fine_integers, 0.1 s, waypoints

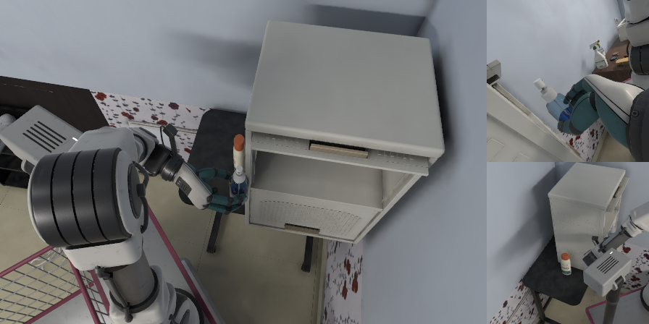R 560 29 1102, 85 -32 -42, -35 -94 0, 37, tips 16 20 124, 23 72 125, 6 72 125, -10 43 56. Camera 381 -267 1813, 28 42 -86, 83 -56 0
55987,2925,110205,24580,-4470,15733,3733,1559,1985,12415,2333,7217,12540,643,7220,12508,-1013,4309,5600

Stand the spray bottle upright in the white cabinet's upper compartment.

58889,-2617,114940,24538,-4197,15822,2316,1863,4789,11611,2180,5757,12205,603,5877,12087,-1010,4224,5597
